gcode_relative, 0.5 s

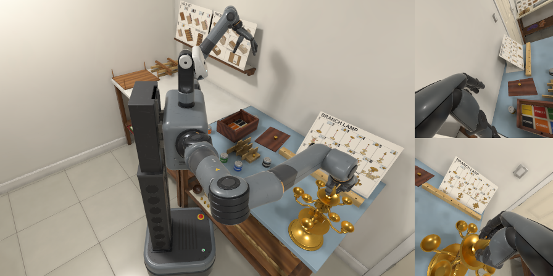R 565 -321 311, -1 0 -100, 91 42 -1, 20, tips 17 29 123, 25 65 125, 6 64 124, -13 42 57. L 398 549 496, 1 0 -100, -98 20 -1, 96, tips 17 13 122, 29 -106 123, 6 -107 125, -18 -107 121. Base. Camera 39 -809 966, 10 77 -63, 100 -9 5

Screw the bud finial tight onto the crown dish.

T1 G91 G1 X-0.3 Y-1.2 Z-0.1 A0.1 B0.0 C-51.6 S5.0
